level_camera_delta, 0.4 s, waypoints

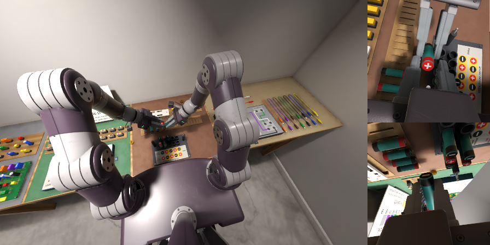R -88 612 362, -68 71 -16, 23 0 -97, 17. L -131 580 351, 69 71 16, 23 -1 -97, 25. Base. Camera 743, 0 85 52, 100 0 0

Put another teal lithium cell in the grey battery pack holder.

R500500499500500500497 L512512502500500500500 B500500500
